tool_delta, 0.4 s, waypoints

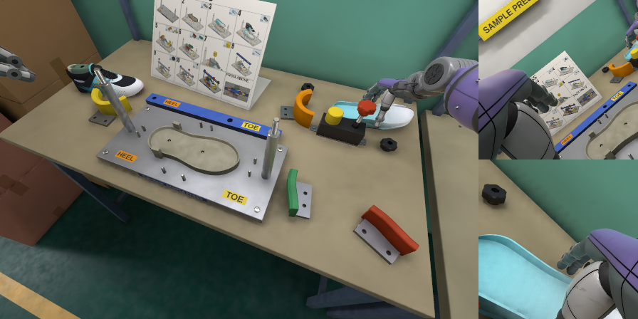R 403 458 510, -9 100 2, 2 -2 100, 94, tips 15 -9 124, 21 100 125, 4 101 125, -13 100 122. L -310 183 208, 20 94 28, -54 34 -77, 96, tips 15 12 123, 21 -106 124, 4 -106 125, -13 -107 122. Base. Head 0 54. Camera 496, 0 81 58, 100 0 0

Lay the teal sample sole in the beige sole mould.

R499500512500500500472t500510501i500482500m500488500r500498500 L500500500i500500500m500500500 B500500500
